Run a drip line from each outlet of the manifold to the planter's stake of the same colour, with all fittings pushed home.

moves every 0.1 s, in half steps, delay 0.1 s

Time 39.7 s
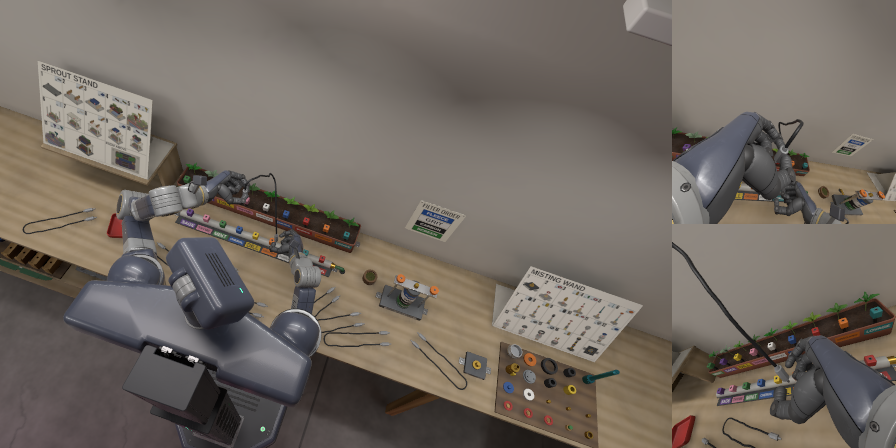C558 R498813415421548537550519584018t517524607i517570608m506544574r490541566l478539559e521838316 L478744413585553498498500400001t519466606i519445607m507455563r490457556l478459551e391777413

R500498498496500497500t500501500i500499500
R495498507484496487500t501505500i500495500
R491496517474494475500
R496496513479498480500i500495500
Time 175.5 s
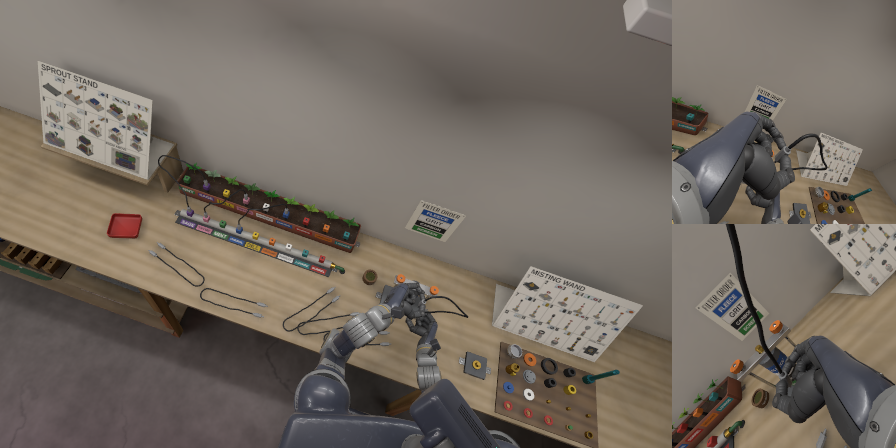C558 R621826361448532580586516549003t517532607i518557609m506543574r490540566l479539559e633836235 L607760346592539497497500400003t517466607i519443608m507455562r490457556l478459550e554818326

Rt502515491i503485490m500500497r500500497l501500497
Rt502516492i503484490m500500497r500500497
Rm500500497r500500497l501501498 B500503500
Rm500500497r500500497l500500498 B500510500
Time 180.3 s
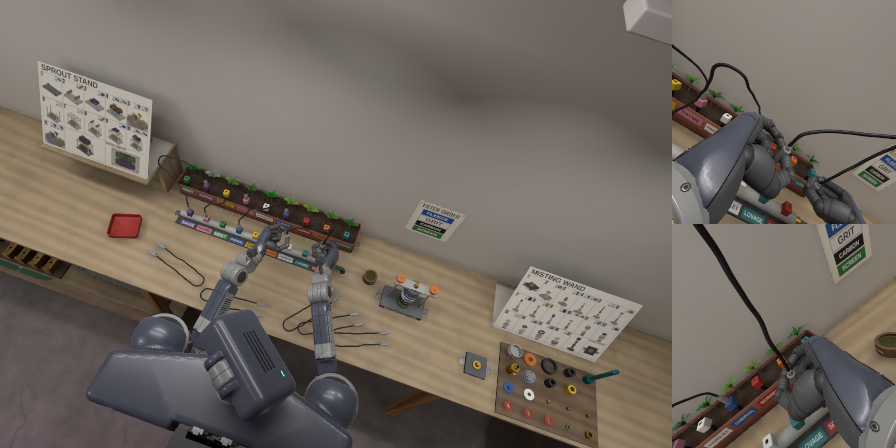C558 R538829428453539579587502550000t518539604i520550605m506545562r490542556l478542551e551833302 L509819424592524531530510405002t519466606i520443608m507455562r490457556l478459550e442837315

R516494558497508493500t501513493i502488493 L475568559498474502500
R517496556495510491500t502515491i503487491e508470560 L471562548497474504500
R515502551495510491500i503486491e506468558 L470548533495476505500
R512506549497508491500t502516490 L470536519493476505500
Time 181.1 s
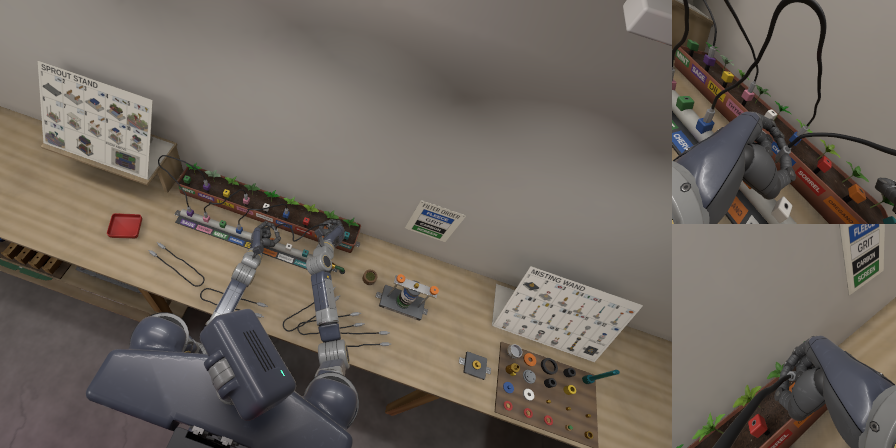C558 R544832450467547582592495540000t518540606i520549607m506545562r490543556l478542551e552822322 L497842439575532558559506420001t518465606i524443608m507455562r490457556l478458550e450837314

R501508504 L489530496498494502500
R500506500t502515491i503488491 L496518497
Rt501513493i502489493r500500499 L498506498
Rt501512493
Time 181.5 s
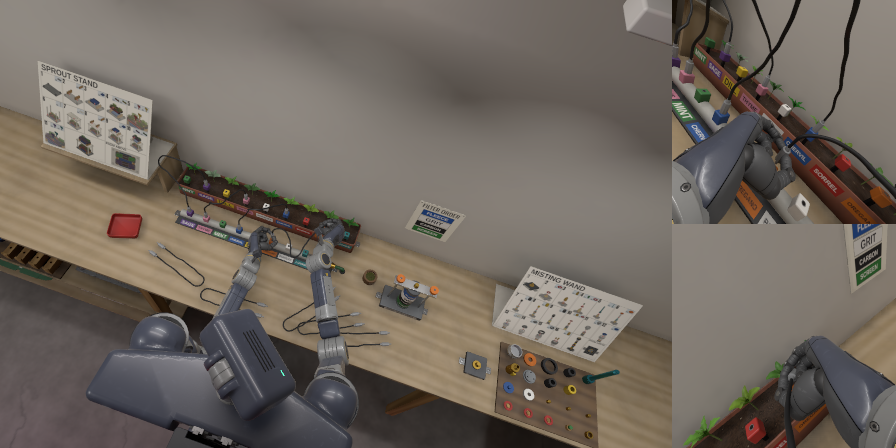C558 R545834451468548582592495539000t518540606i520549607m506545562r490543556l478542551e551822322 L495848439573534560562505422002t518466607i518443608m507455562r490457555l478458550e451837313

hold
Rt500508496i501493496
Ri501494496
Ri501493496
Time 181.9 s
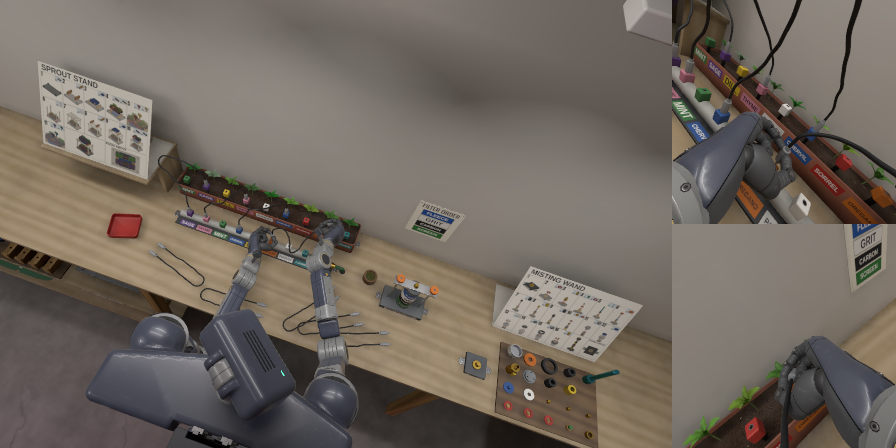C558 R545834451468548582592495539000t518540606i520550607m506545562r490543555l478542550e551822322 L495848439573534560562505422002t518466607i518443608m507455562r490457555l478458550e451837313

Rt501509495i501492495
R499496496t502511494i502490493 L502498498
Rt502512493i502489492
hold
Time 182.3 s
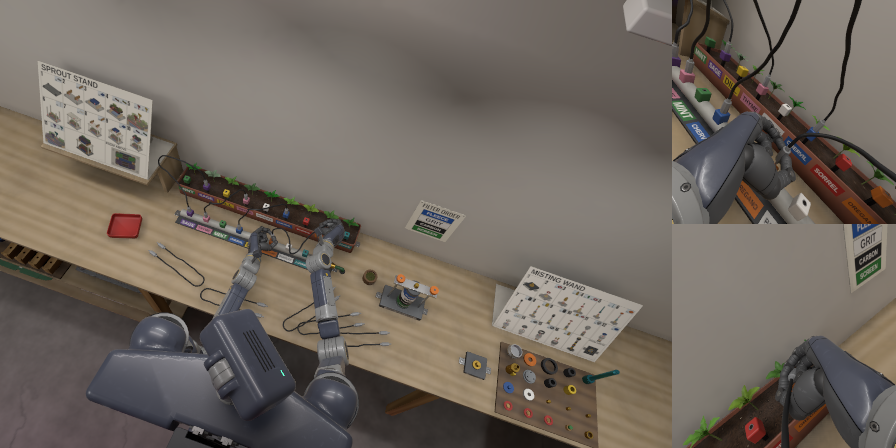C558 R545834451468548582592495539000t517540606i519550607m506545562r490543555l478542550e551822322 L495848439573534560562505422002t518466607i518443608m507455562r490457555l478458550e451837313

hold
R501496494500498502500t502510495i502491494 L503484494
R504492489500496502500t502510494 L510466492
R506486479498494502500i502490493 L521446485504504499500
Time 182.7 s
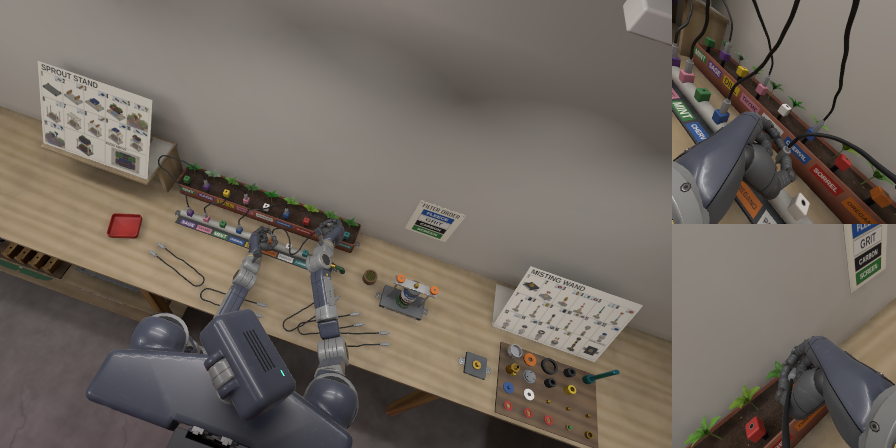C558 R545833450466548581591496540000t517540606i519550607m506545562r490543555l478542550e552822321 L496846438573534560562505422002t518466607i518443608m507455562r490457555l478458550e451837313

R510480469497492504500t502512493i502489492 L530430479511510498500
R512478455495490505500 L538426470519518495500
R512478443495488505500i502489492 L543430465526522492500
R511478435495486503500i502490493 L545434461528524491500t501492496
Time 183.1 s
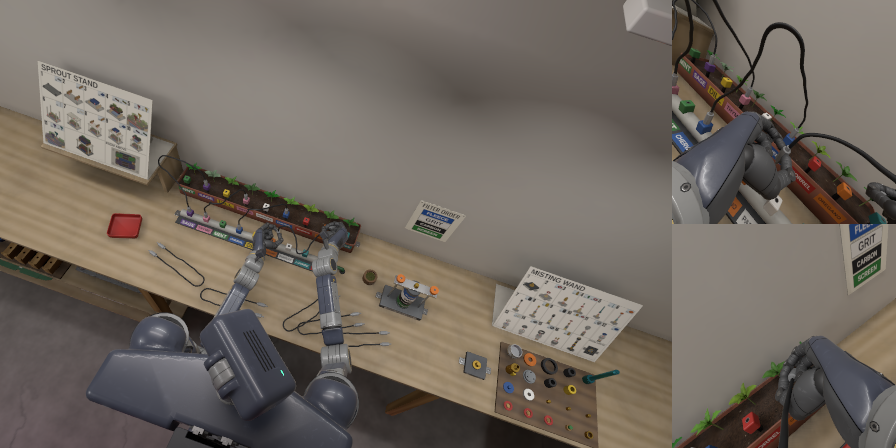C558 R547829442460549578589500546000t517540606i520549607m506545562r490543555l478542550e556826314 L503831433579526555554512417002t518466607i518443608m507455562r490457556l478458550e448837311

R513482429495486503500t502513492i502489492r500500501l501500501 L542438459526524492500t501493497i502507496
R513484427495486503500t503515490i503487490m500500501 L535446462519522493500i502508495
R506490452t503516490 L519470475511512496500t501491496i502509494
Lt501489495i501511493
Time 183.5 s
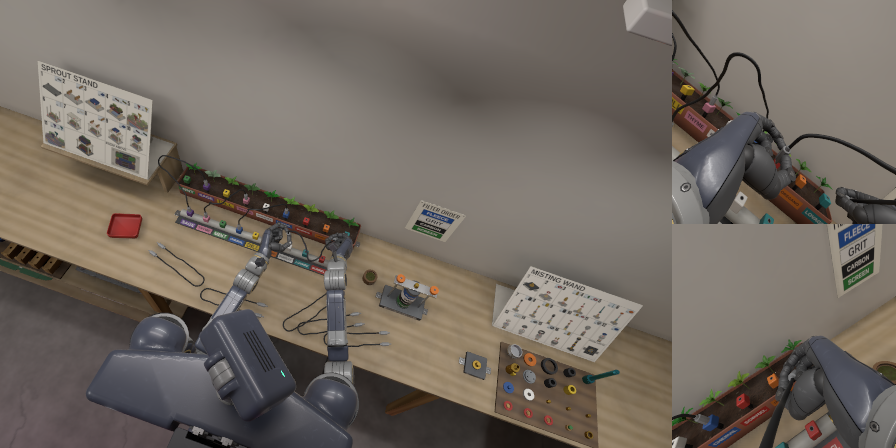C558 R549826429452550572584503554000t517540606i519550607m506545563r490543556l478542551e558830305 L511819426588514546542523412002t518466606i519443608m507455562r490457556l478458550e443838312

Lt501492496i501509494
Lt501493497i502507495
hold
hold
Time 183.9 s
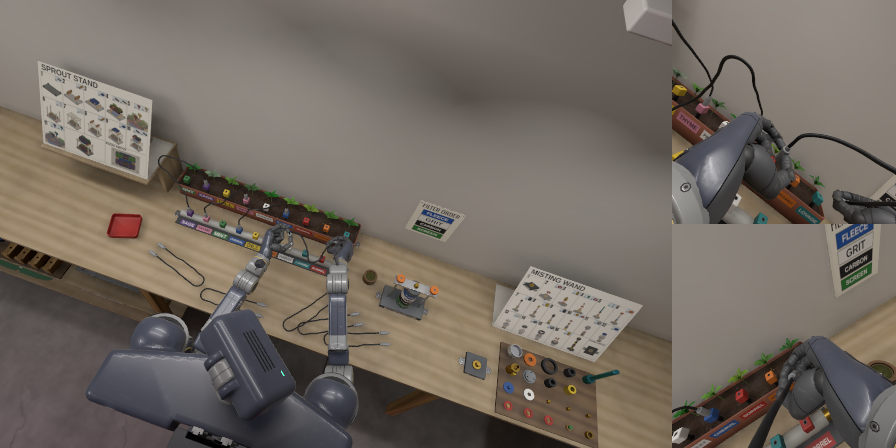C558 R549826427451550571584503555000t517540606i519550607m506545563r490543557l478542551e558831303 L512818425589513545541524412002t518466606i519443607m507455562r490457556l478458550e443838311

hold
hold
hold
hold
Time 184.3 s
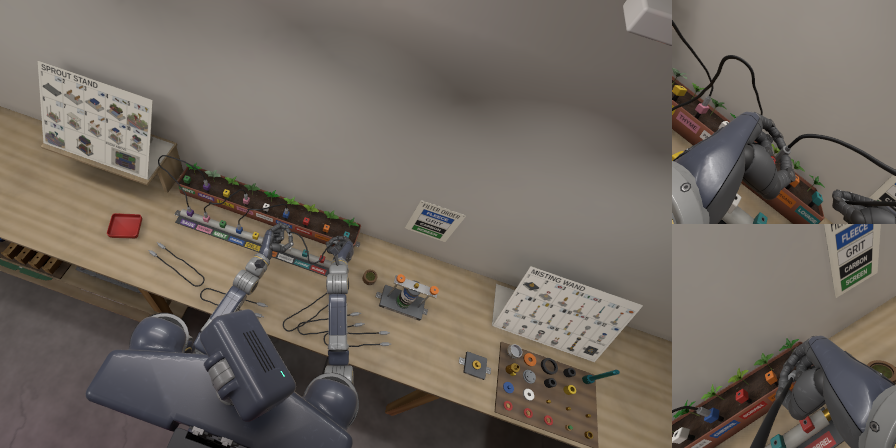C558 R549826427451550571584503555000t517540606i519550607m506545563r490543557l478542551e558831303 L512818425589512545541524412002t518466606i519443607m507455562r490457556l478458550e443838311

hold
hold
R495498493 L502484498
R492498486500498500500 L508468499502502500500
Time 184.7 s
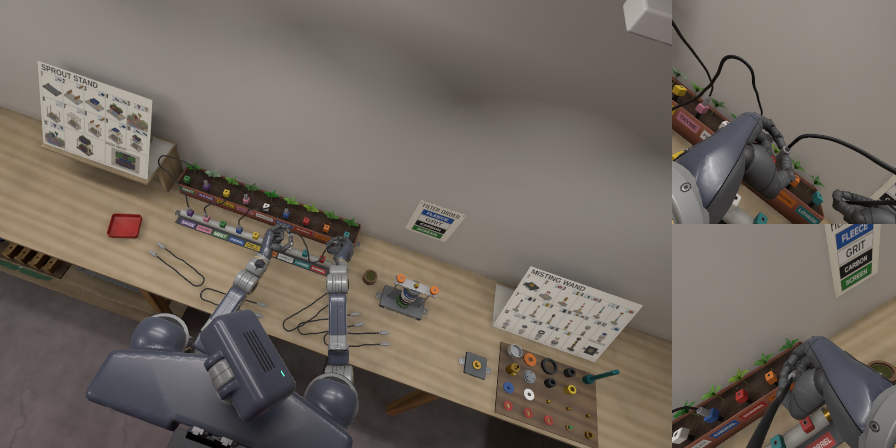C558 R549826427451550571584503555000t517540606i519550607m506545563r490543557l478542551e558831303 L512818425589513545541524412002t518466606i519443607m507455562r490457556l478458550e443838311

R488500478500496500500 L516456501506506503500
R485500471500496498500 L522454500509512508500
R480500464502494498500 L524458490511516508500
R475500459502494500500 L521464475510520510500
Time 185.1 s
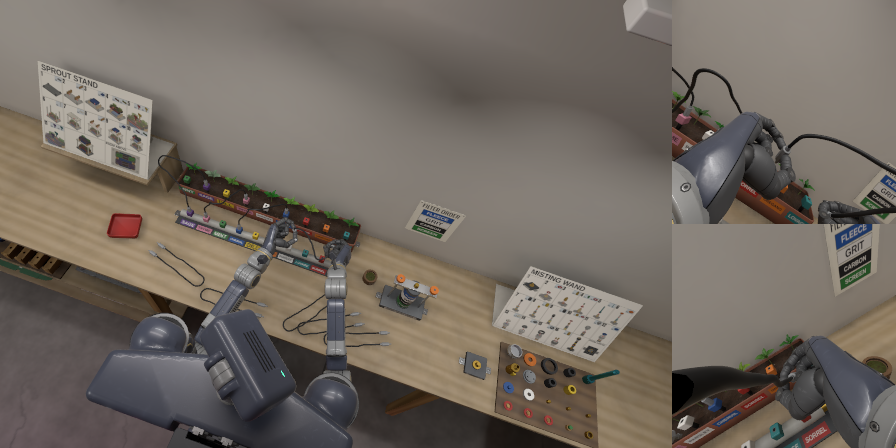C558 R545826421449550570582503558000t517540606i519550607m506545563r490543557l478542551e555833298 L517808424591514538532531411002t518466606i519443607m507455562r490457556l478458550e442837318

R473500455500494498500 L512458453505522509500
R473500455500492498500 L503446436500522510500
R474500453500492498500t502513492i503488491m500501498r500501498l500501498 L493436426496518510500
R472500452500492498500t502507495i502493495 L485430424493516507500t501491497i501509495
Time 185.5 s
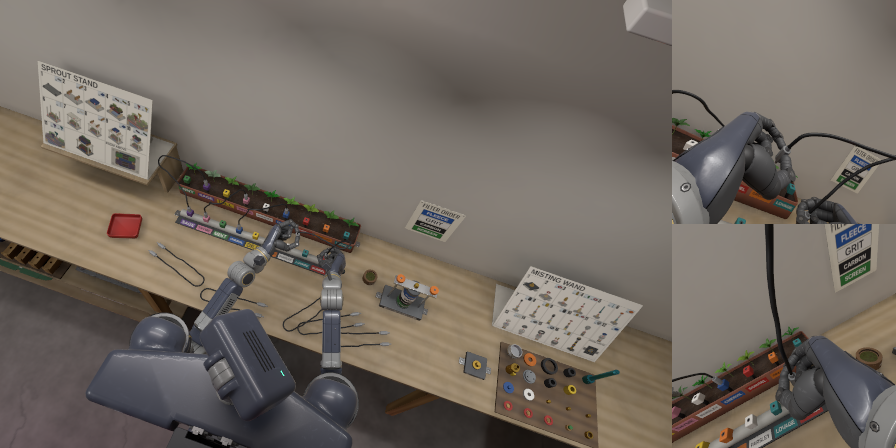C558 R540826412446550568579502561000t517540606i519550607m506545563r490543556l478542551e552835291 L518799413595520525517534408002t518466606i519443607m507455562r490457556l478458550e438837318

R470500452500490500500t502513492i503488491m500500499l500501499 L479428425491512506500t501490496i501511494
R468500450500490500500t503516489i503487489l500500501 L474428426491510506500t501488494i502512492
R466500449500490498500t503517489i504485488m500499501r500500501 L474428428489510506500t501486493i503514491
R466500449500490498500 L475426433486510508500t501485492i503515490
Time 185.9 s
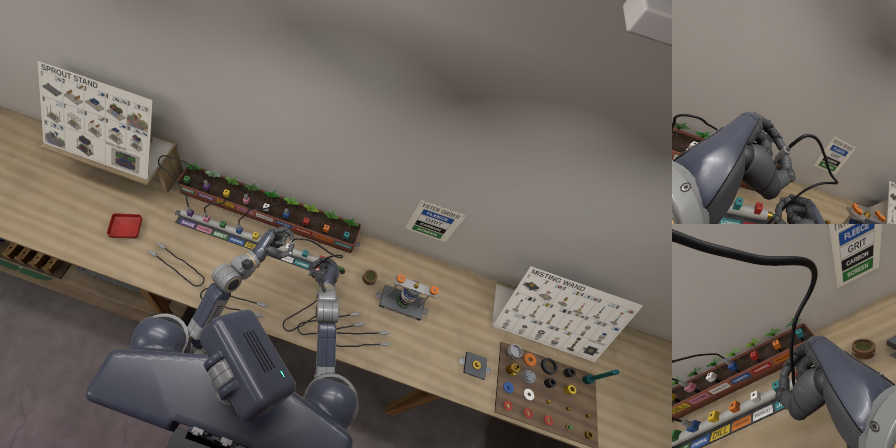C558 R532826400442551564574501567000t517540606i520550607m506545562r490544555l478542550e545838279 L513781394595526514507527404002t518466606i518443607m507455562r490457556l478458550e438837320

R466502449498488498500 L477428435486508508500t502484492
R468502452498488498500 L479430437484508507500
R473500459498490498500 L480434442482508509500i502516489e505450621
R478498466500492498500 L482442450482506509500e506434625
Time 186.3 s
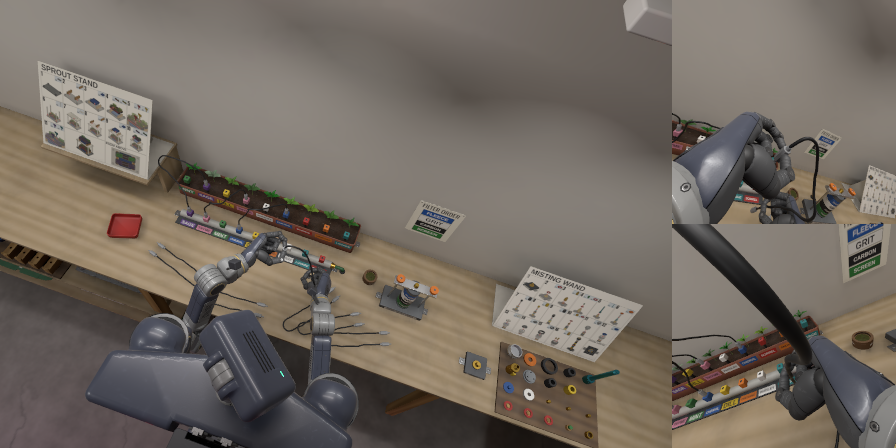C558 R526827391438552559569500572000t517540606i519549607m506545562r490544556l478542551e540838272 L508768382594532506501517402001t518465606i520443608m507455562r490457556l478458550e440833334

R484500475 L488458463486504508500
R491500484500498500500 L496472475491504506500
R495498491498498500500 L498486487t502487493i502514490
Lt501491496i501510493
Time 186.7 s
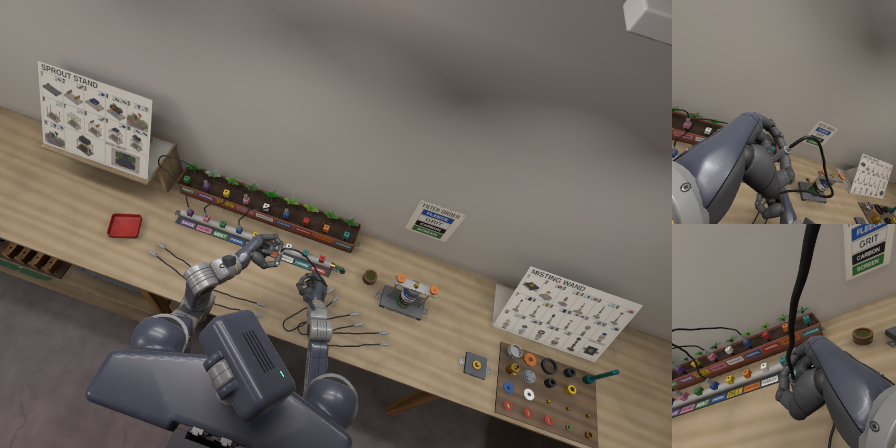C558 R523827386437553557567500574000t517540606i519549607m506545562r490544556l478542551e537837267 L506760375593538501498508400001t518465606i520443608m507455562r490457556l478458550e442820355

L500498498t501494498i501508496
Ri503486489
Rt502512492i502490492m500501498r500501498l500500499 Li501508495
Rt501507495i501495496l500501498
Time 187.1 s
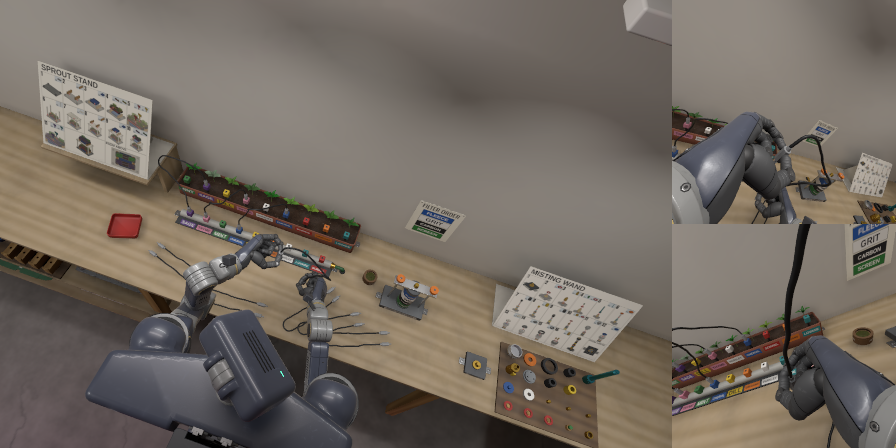C558 R523827386437553556566500575000t517540606i520550607m506545562r490544556l478542551e537837267 L506760375593538501497508400002t518466607i519443608m507455562r490457556l478458550e442819356

Rt501503497i501498498m500500498
Rt500500498i500502499m500499501r500499501l500499501
Rt500493501i499510501m500497507r500499504l501497505
Rt500487502i498516501m500498513r500497507l501497506
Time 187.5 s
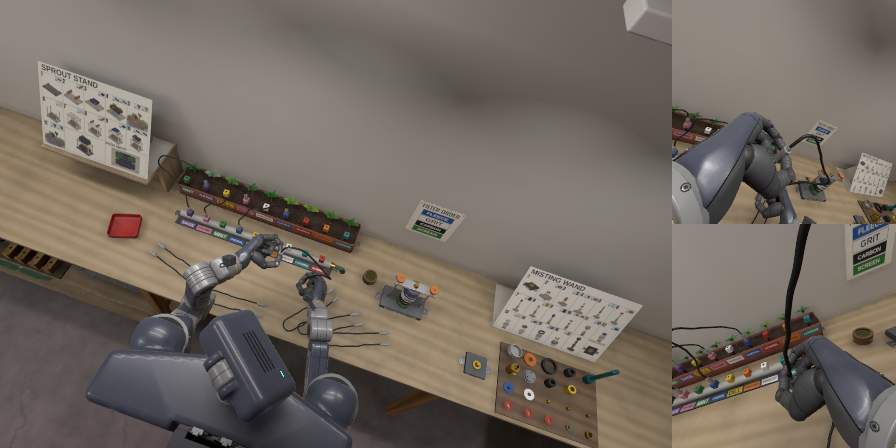C558 R523827386437553556566500575000t517538605i520554607m506544563r490543556l477541551e537837267 L506760375593538501497508400002t518466607i518443608m507455562r490457556l478458550e442820356

Rt500488501i498514501l501498508
Rr500499503l501499506
Rt500498500m500501503r500500502
R500500498r500500502
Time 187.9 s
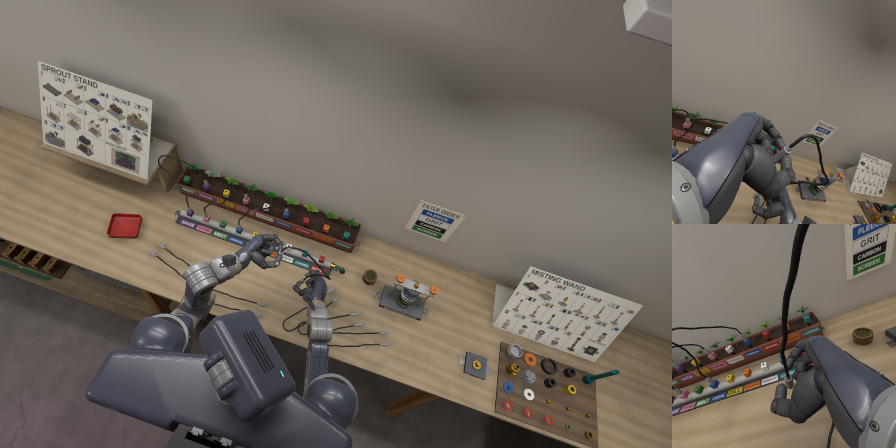C558 R523827386437553556566500575014t517526606i518567608m506543574r490541562l479539559e537837267 L506760375593538501497508400002t518466607i518443608m507455562r490457556l478458550e442820356

Ri500499500m500500501r500500502
R505498495t500501500r500500502
R510498490r500500502
R518500481
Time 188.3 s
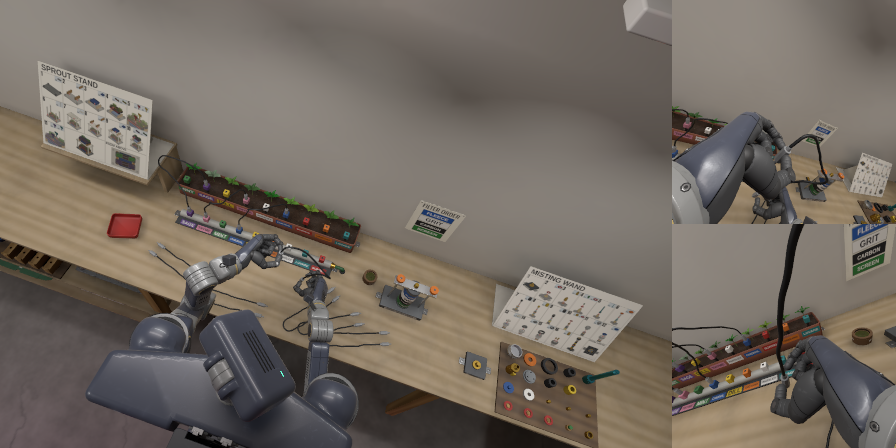C558 R524827385437553556566500575013t517527607i518567608m506543575r490541564l479539559e537837267 L506760375593538501497508400002t518466607i518443608m507455562r490457556l478458550e442820356

R527500472r500499501
R532498469r500499501
R530498471
R520498481
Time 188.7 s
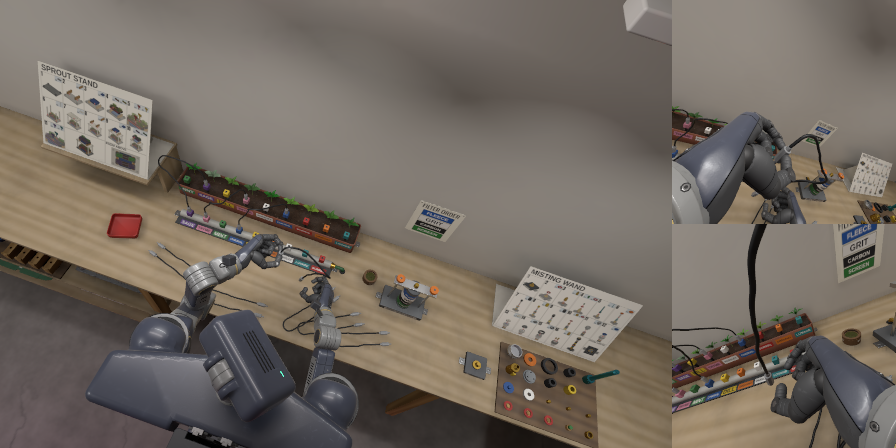C558 R530827379437553556567500575012t517528606i518567608m506543575r490540566l479539559e531836261 L506760375593538501497508400002t518466607i518443608m507455562r490457556l478458550e442820356

hold
R500500498
hold
hold
hold
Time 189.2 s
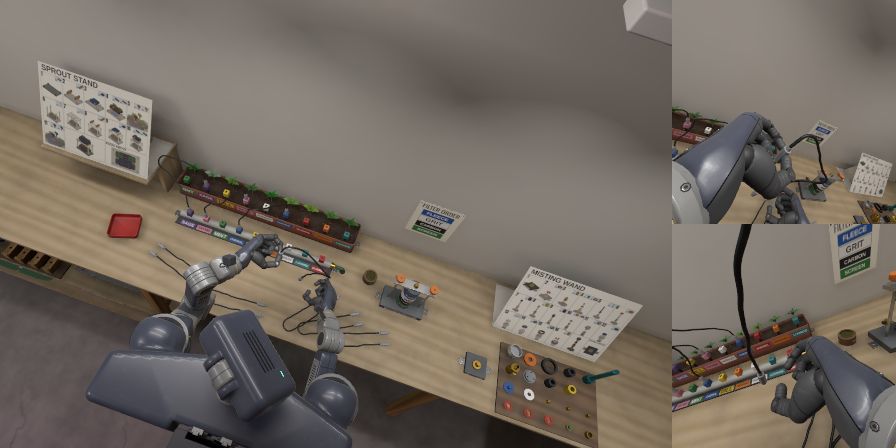C558 R531827378437553556566500575012t517528606i518567608m506543575r490540566l479539559e531835261 L506760375593538501497508400002t518466607i518443608m507455562r490457556l478458550e442820356

hold
R498500500
hold
hold
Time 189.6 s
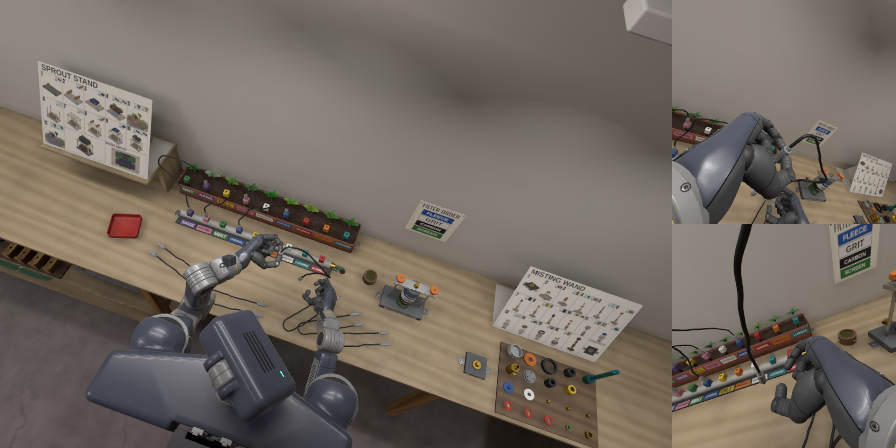C558 R531827379437553556566500575012t517528606i518567608m506543575r490540566l479539559e531835261 L506760375593538501497508400002t518466607i518443608m507455562r490457556l478458550e442820356

Lt500493497
hold
R503498496
R510494492500498500500
R519488483498494500500
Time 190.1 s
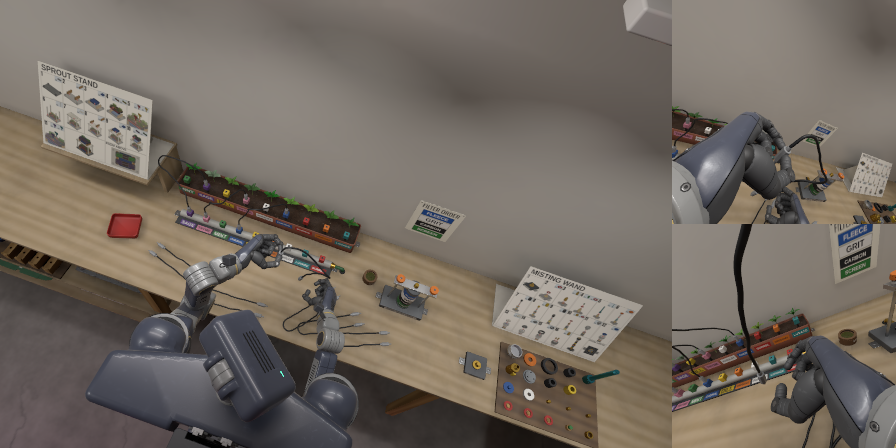C558 R531827378437553556566500575012t517528606i518567608m506543575r490540566l479539559e531835261 L506760375593538501497508400002t518466607i518443608m507455562r490457556l478458550e442820356

R535480472496490499500
R551476464496488499500
R561474456498484500500
R565476453498482500500
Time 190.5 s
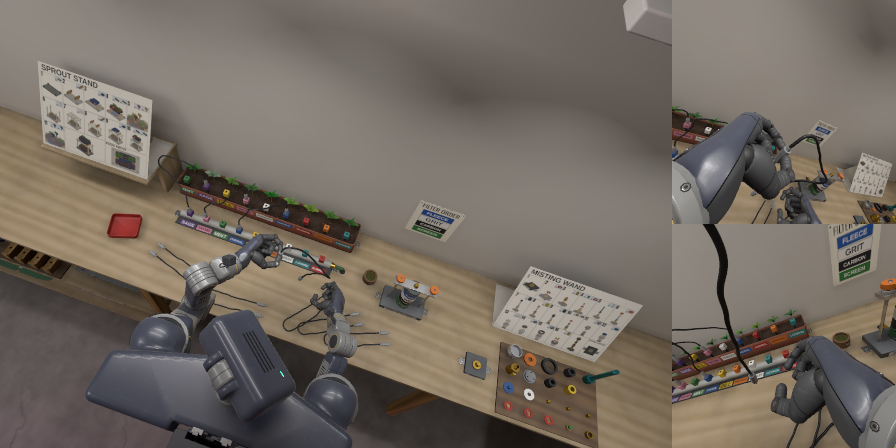C558 R539823373433555551561502579012t517528606i518567608m506543575r490540566l479539559e531836264 L506760375593538501497508400002t518466607i518443608m507455562r490457556l478458550e442820356

R566478451500482498500
R563482452502484500500
R557484453504486503500
R548484460504488503500
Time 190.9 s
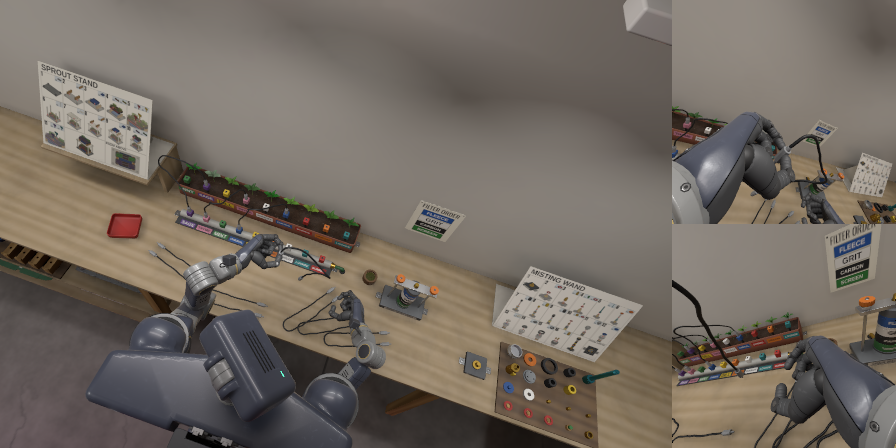C558 R554818361427554541550501587012t517528606i518567608m506543575r490540566l479539559e536838273 L506760375593538501497508400002t518466607i518443608m507455562r490457556l478458550e442820356

R533488471502490500500
R519492483502494500500
R507496493
hold
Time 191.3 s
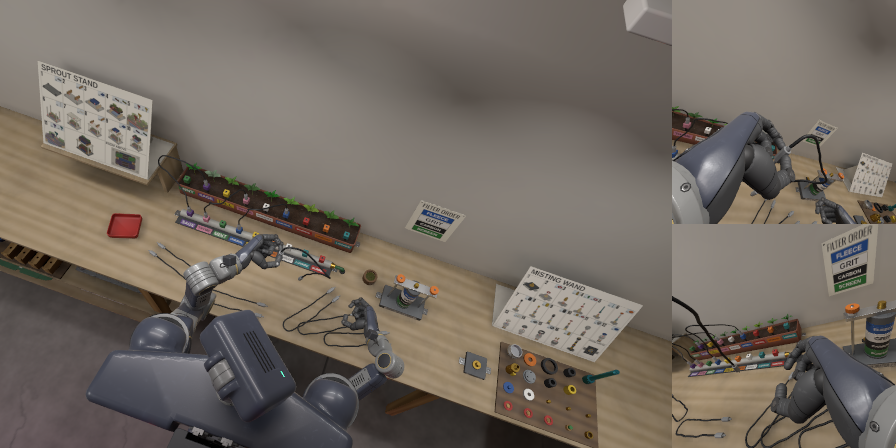C558 R561816355424553538545500589012t517528606i518567608m506543575r490540566l479539559e539838277 L506760375593538501497508400002t518466607i518443608m507455562r490457556l478458550e442820356

hold
hold
R484506509502498502500t500497500i500502500
R467512525503496505500t499496500i499504500 Lt500489494i502511493m500501501r500500501l501501501
R446518543507492507500i499503500 Lt501485492i503514491
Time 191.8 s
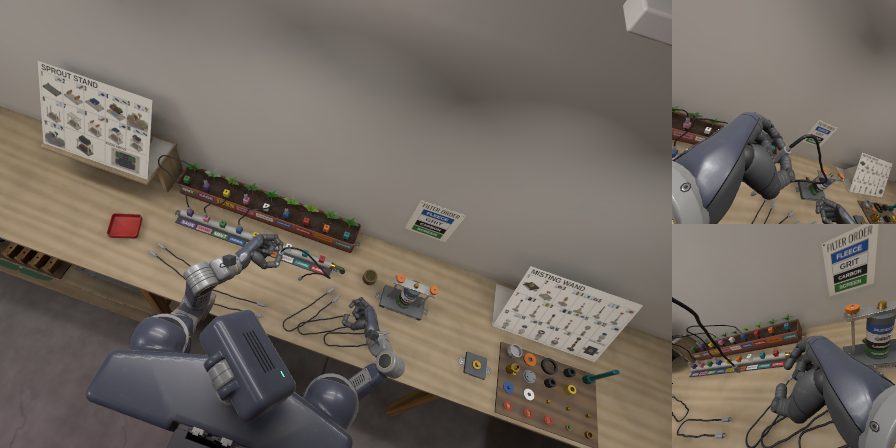C558 R560816356424552538544500590013t517527606i518567608m506543575r490540566l479539559e539838276 L506760375593538501497508400002t518466607i518443608m507455562r490457556l478458550e442820356

R429526557510490512500t500498500
R426534562512490514500 Lt501485492i503515490r500500499
R430538563512490512500
R432538565512490512500
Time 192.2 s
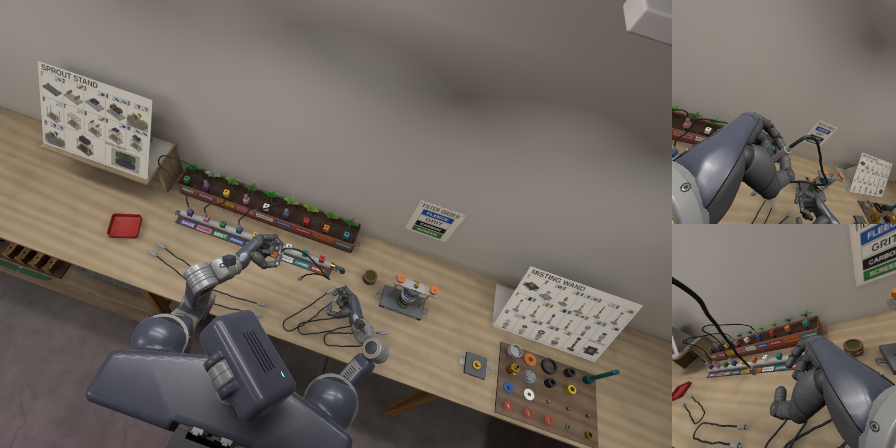C558 R546822368417543535537497593018t517524606i517570608m506543575r490540566l479539559e536837272 L506760375593538501497508400001t517465606i519443608m507455563r490457556l478459551e442820356

R432536565512490514500
R431530559510492512500
R432522551509496508500
R445512535505498505500
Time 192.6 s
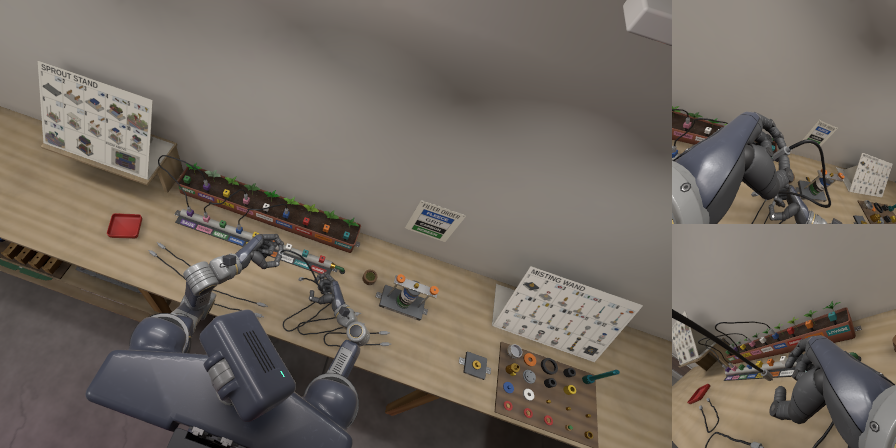C558 R530829382411532531530492595018t517523606i517570608m506543575r490540566l479539559e538838273 L506760375593538501497508400001t516465605i520443608m507455563r490457556l478459551e442819356

R464502520
R483498507
hold
R500498498 Lt504486494i502516490m500499499
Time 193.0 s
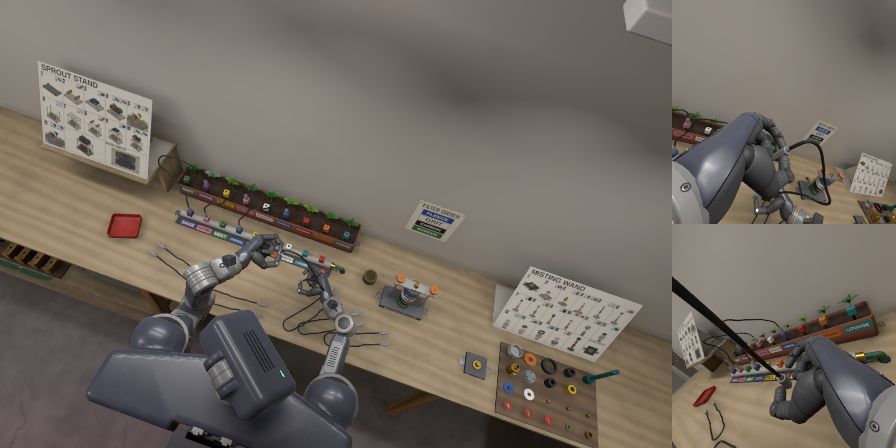C558 R522831388410530530529491595018t517523606i517570608m506543575r490540566l479539559e540838274 L506760375593538501497508400001t516465605i520443608m507455563r490457556l478459551e442819356

hold
hold
hold
hold
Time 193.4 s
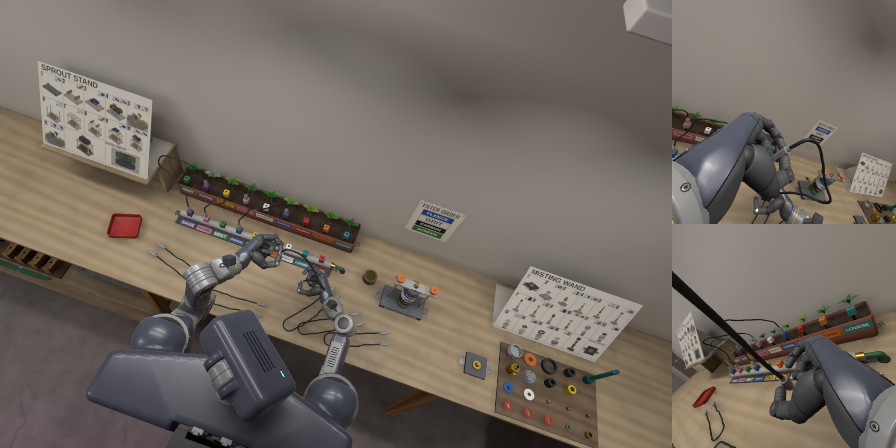C558 R522831388410530531529491595018t517523606i517570608m506543575r490540566l479539559e540838274 L506760375593538501497508400001t517465606i519443608m507455562r490457556l478459551e442819356

hold
hold
hold
hold
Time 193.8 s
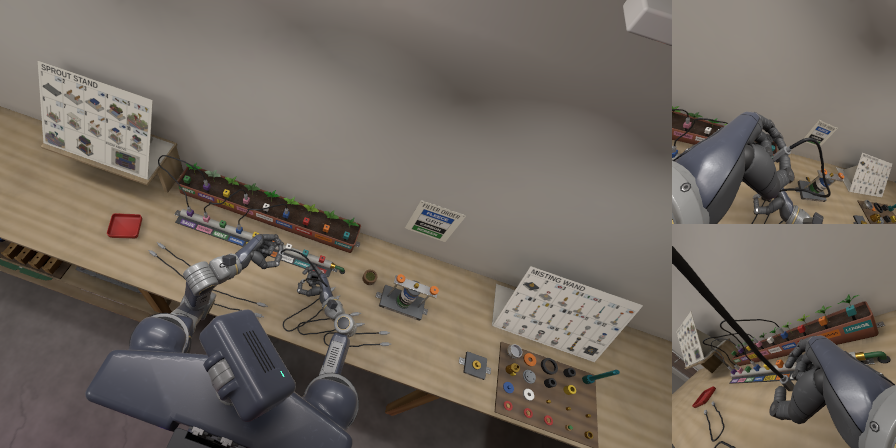C558 R522831388410530531529491595018t517523606i517570608m506543575r490540566l479539559e540838274 L506760375593538501497508400001t517465606i519443608m507455562r490457556l478459551e442820356

hold
hold
hold
R512494490498500498500
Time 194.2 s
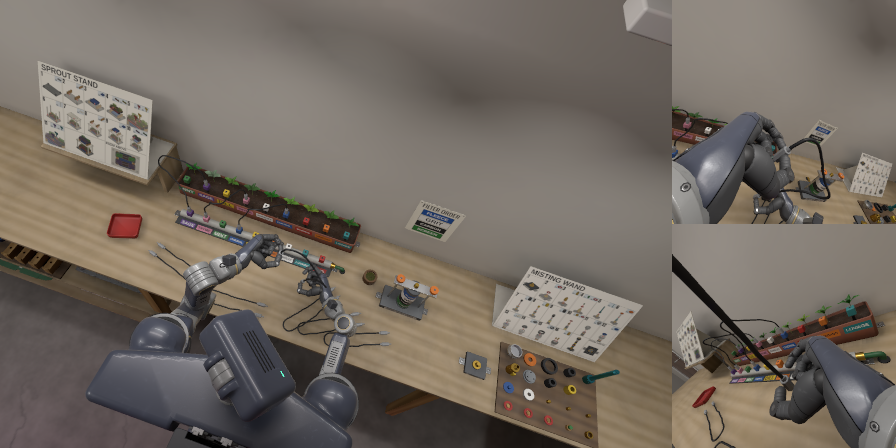C558 R522831388410530531529491595018t517523606i517570608m506543575r490540566l479539559e540838274 L506760375593538501497508400001t517465606i519443608m507455562r490457556l478459551e442820356

R528490481499502496500
R544482467497504495500
R557476453495504493500
R561476444495506491500
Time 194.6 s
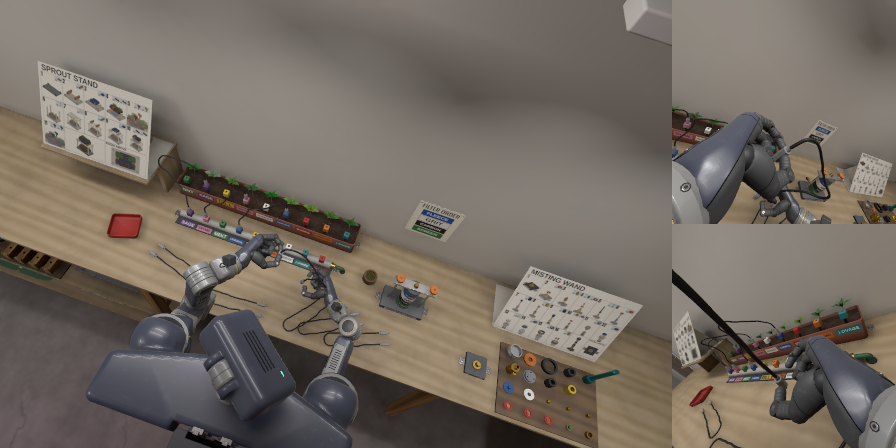C558 R528829384411532532531492595018t517523606i517570608m506543575r490540566l479539559e539838273 L506760375593538501497508400001t517465606i519443608m507455562r490457556l478459551e442820356

R559476441494506491500
R557474443491506492500
R558474445492506490500
R560474446492508490500
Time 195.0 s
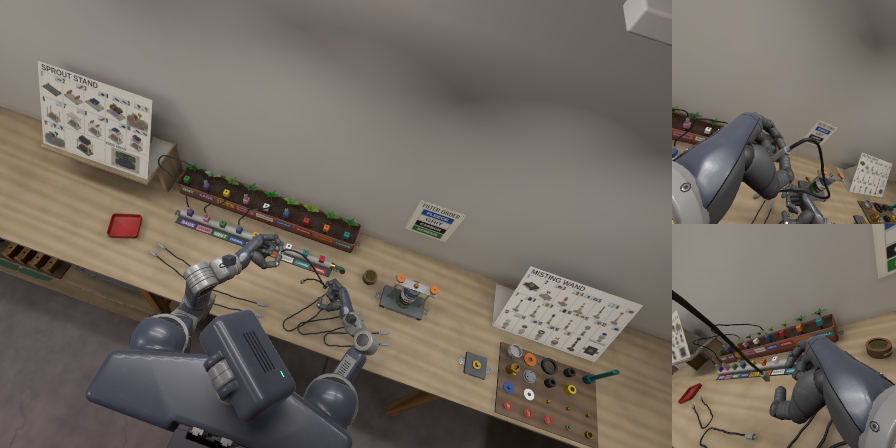C558 R541824372415540534535495593018t517523606i517570608m506543575r490540566l479539559e535837271 L506760375593538501497508400001t517465606i519443608m507455562r490457556l478459551e442820356

R562472446492508490500
R560474450492508490500
R552476456490508490500
R538482468491506492500
